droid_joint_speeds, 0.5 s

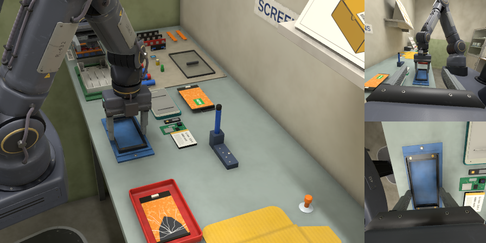R joints -2 24 11 128 -35 40 -36, 329 -152 29, -4 3 -100, 98 -21 -5, 73. L joints 20 37 2 110 53 89 -148, 371 100 164, -20 -98 0, -98 20 0, 94. Torso joints 498. Base. Camera -14 -908 640, 46 68 -58, 83 -55 1

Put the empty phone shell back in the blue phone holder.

[-0.06, 0.00, -0.05, 0.04, -0.10, -0.05, 0.11, 0.40, 0.00, 0.00, 0.00, 0.00, 0.00, 0.00, 0.00, 0.15, 0.000, 0.000, 0.000, 0.000]
